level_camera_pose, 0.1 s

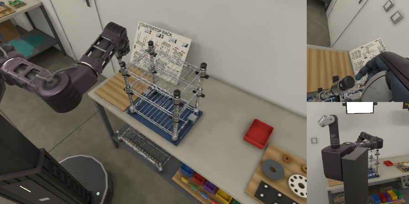R -171 522 681, 0 100 -1, -13 1 99, 23, tips 13 14 104, 13 64 105, 5 36 63, -8 34 56, -18 33 50. Base. Camera 934, -5 76 64, 100 6 0
R457631420500600499487501599023t500500500i500500500m500500500r500500500l500500500 B500500500

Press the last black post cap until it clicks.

R457633421500600500487500599024l500500499
